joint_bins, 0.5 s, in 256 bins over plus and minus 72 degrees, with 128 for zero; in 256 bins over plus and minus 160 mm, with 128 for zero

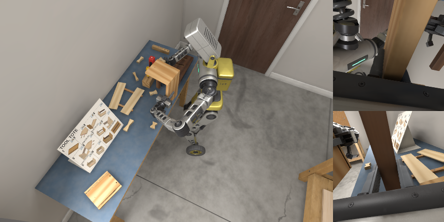R joints 10 57 -43 118 -16 16 -118, 400 -86 157, 49 87 -1, 87 -49 0, 32. L joints 83 58 -115 105 -1 72 59, 289 101 213, -50 -87 3, 87 -50 -1, 18. Torso joints 446. Base. Camera 306 1043 1473, 1 -52 -85, -100 -6 3

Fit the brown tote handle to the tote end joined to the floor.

124 124 129 123 126 131 125 129 128 128 128 128 128 128 128 0 128 128 128 128
